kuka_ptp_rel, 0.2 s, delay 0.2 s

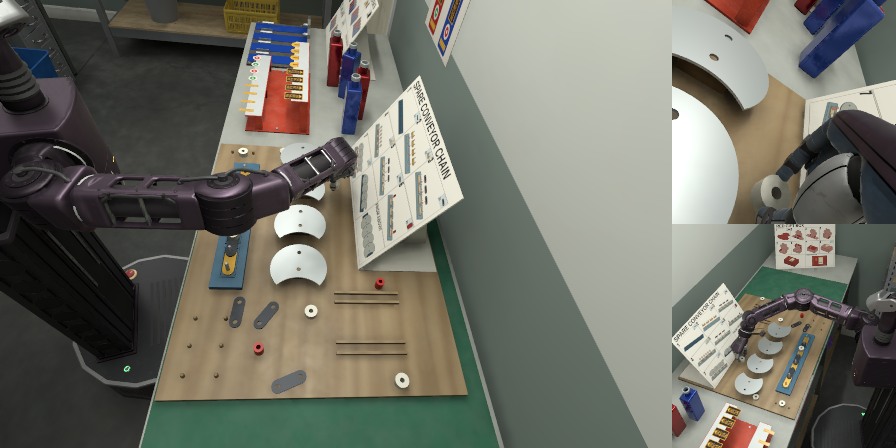R joints 98 26 -109 61 126 -49 -37, 632 -72 876, 0 0 -100, 51 86 0, 12, tips 12 23 104, 13 58 105, 6 37 55, -9 34 49, -18 34 45. Torso joints 545. Base. Camera 371 -671 1527, 27 56 -78, 95 -30 11

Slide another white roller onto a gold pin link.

PTP_REL {A1 3.56, A2 3.52, A3 -0.78, A4 9.06, A5 -1.74, A6 0.74, A7 4.29}
GRIP(0.0)
